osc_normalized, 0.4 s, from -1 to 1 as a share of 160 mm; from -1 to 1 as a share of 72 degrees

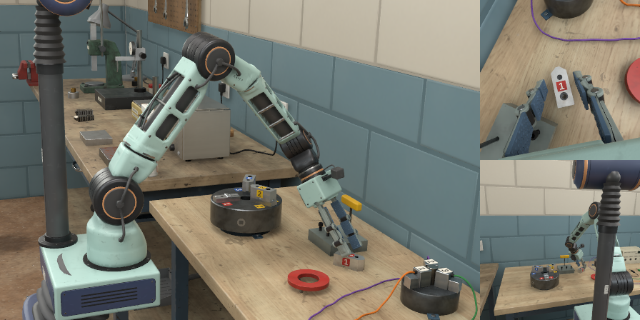R 584 -69 58, 32 -48 -82, -83 -56 0, 50. Base. Camera -259 -1382 690, 37 89 -27, 93 -38 3

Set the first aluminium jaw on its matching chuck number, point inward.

[-0.002, -0.001, -0.153, 0.000, 0.000, 0.000, 0.28, 0.000, 0.000, 0.000]
